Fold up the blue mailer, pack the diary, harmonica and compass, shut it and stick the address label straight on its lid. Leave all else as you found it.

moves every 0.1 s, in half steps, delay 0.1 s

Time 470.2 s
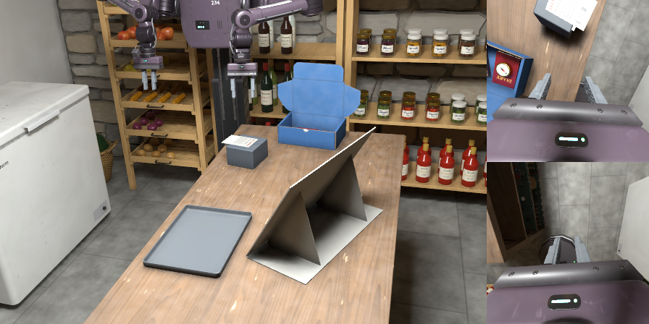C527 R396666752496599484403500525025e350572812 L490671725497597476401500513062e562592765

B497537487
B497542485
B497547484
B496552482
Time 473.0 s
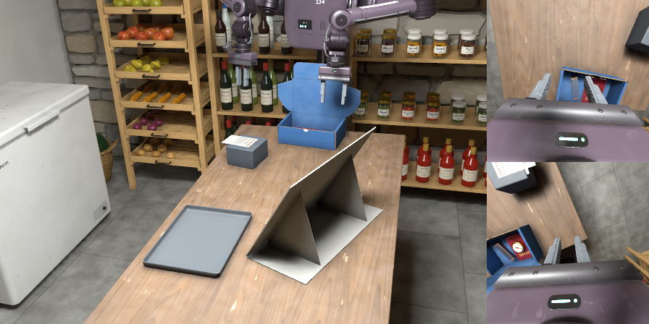C527 R490664744494599488425504566025e458571812 L572669693491598482404496526062e651588709

R554482517505556482500 L541480538519446507500e528464525
R553484518505556482515 L539478537518448505500e534484523
R553484518505556482500 L535478539518448505500e541498523
R554484517505556482500 L537478538516448506477e542498528
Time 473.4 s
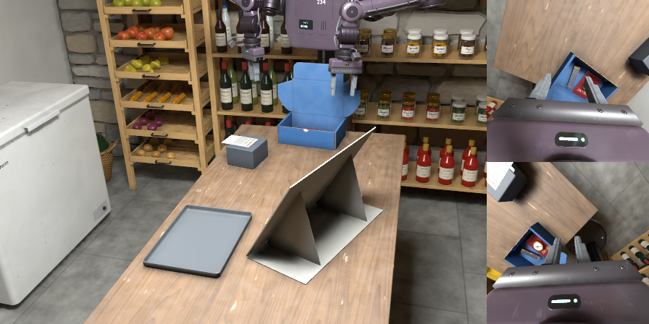C527 R503661748503600493460508591025e459572811 L582665701491599492402490485062e659582715

R554484517505558482500 L537480538516448506500e543506529
R554484517505556482500 L538480540519448507500
R554488517507556481500 L538480540519448507500
R554494513505554482500 L535482535518450505500
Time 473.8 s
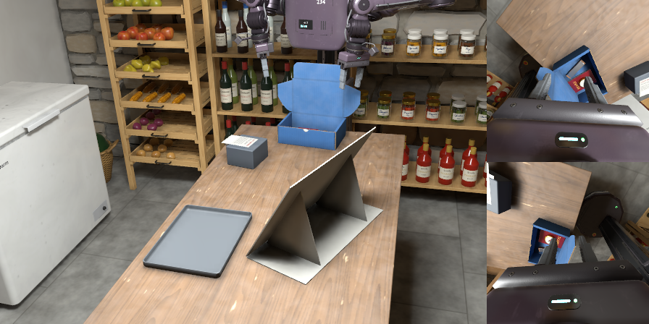C527 R515657751513599493503507600040e458574811 L590660709488599501416490446062e670584722

R544512509504542488500 L530486531515456505500
R535530506503530491500 L523490528512464504500e529518529
R531536504502522492500 L521494525511468502500e528512527
R518524502501514494500 L515514526511468502500e521524522
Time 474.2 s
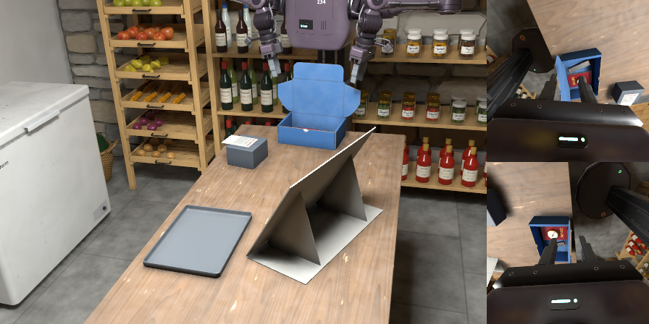C527 R525660753520597491535501594040e457578809 L597657715482598507440495420039e679591730

R507510503 L508540531509468503500
R503514501 L501548523507478503500
R507528500 L496542512
R508536497e506510480 L492538505
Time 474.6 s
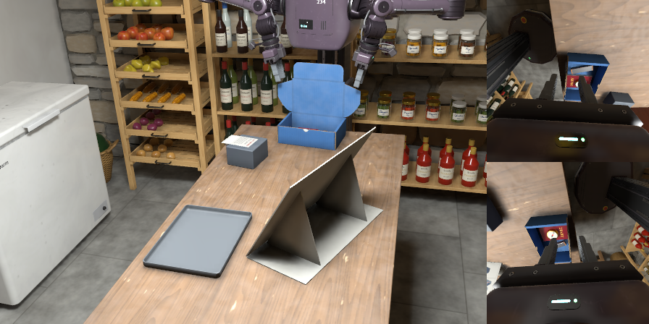C527 R528664752522597490541500591040e457581806 L599664720478597510458500409039e684598734

R506536498500500500460 L489536505500500500460
R504524499 L493524504
hold
hold
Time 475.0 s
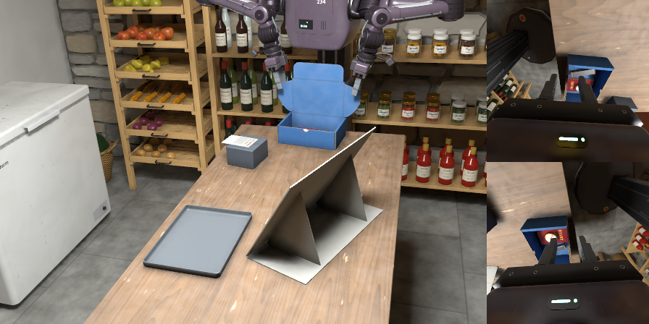C527 R529672751522597490541500591040e458583802 L597672721478597510459500409039e683597733

hold
hold
hold
hold
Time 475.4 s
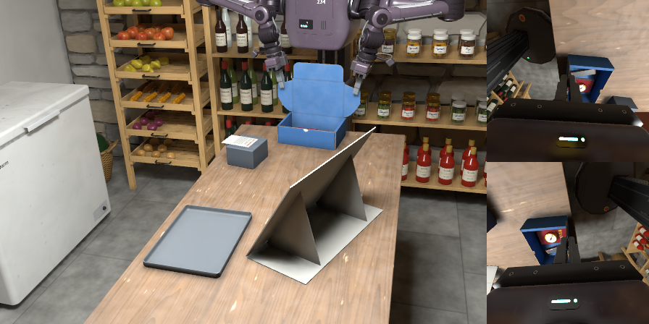C527 R530672752522597490541500591002e458583802 L597672721478597510459500409002e683597733

hold
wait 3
R501498504 L501498504
R502498506
hold
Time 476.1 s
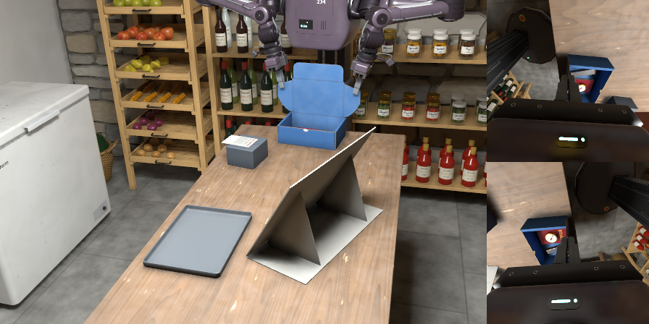C527 R530672752522597490541500591002e458583802 L597672721478597510459500409002e683597733

hold
hold
R496498493500476500500 L495498496500526500500
R493498486500450500500 L490498488500550500500e469474463
R493500478500442500500 L486500483500558500500
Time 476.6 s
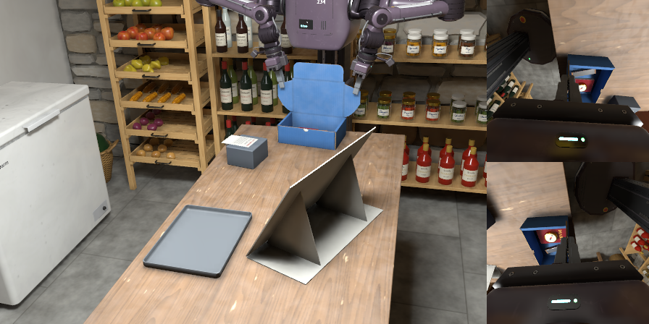C527 R530672751523597492534500594002e458583802 L597672721479597512452500412002e682596732

R497500478498440501500 L485500484497558499500
R501498480498440501500 L482498488497560499500
R502498482498442501500e532476462 L482498490497560499500
R505498482498442501500 L481498493497558499500
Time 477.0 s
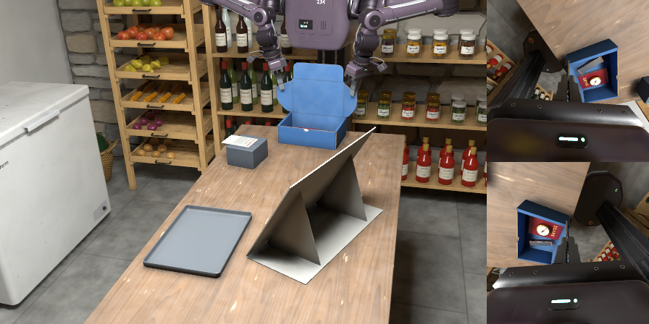C527 R529672746524597503490500599002e462581796 L594672717486597520419500442002e673590723

R508498483498440501500 L480498494497558499500e438460464
R511498483500440500500 L477498498499560498500e437460465
R511498483500442500500 L477498498499558498500
R515498486498442501500 L477498501498558501500
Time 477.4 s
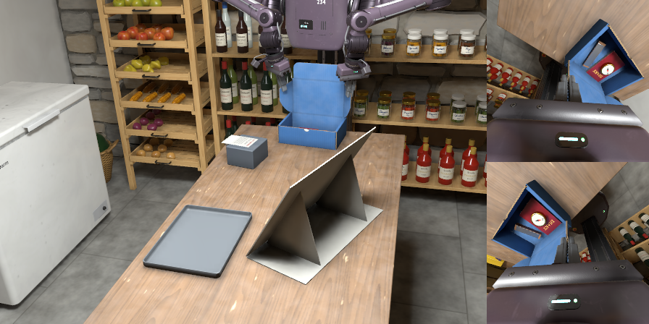C527 R530672742521597513447500585002e471576787 L589672715496597524401500483002e661583716

R516498487497442499500 L477498505498558501500
R518498491499442498500 L478498510500558500500
R519498492500442500500 L478498510500558500500e437474484
R522498493498442501500 L479498511498558501500
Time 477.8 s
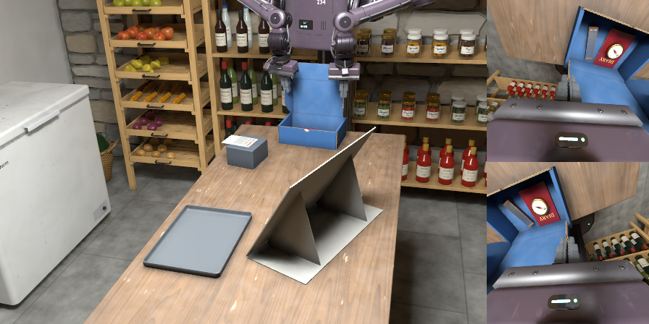C527 R534672738513597521416500554002e482572779 L584672715507597523404500528002e648578711

R521498496497442499500 L480498513498558501500
R523498499499440498500 L480498518500558500500
R520498501500446500540e558480483 L483498518500554500500
R513498501500468500540 L489498512500534500500
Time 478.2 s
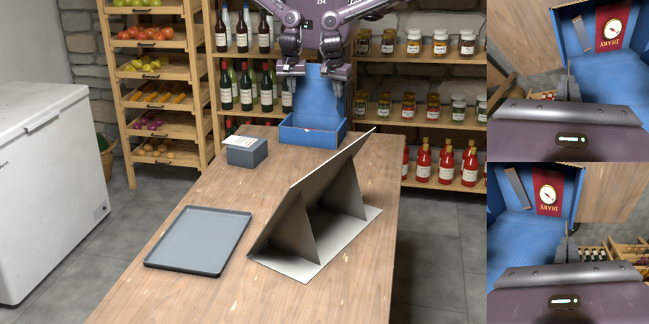C527 R538672737503597524401500512002e494568773 L580672718516597518426500567002e636573709

R504498502499490498540
R499498503499498498540
R499498503500500500540
R499500503500500500540
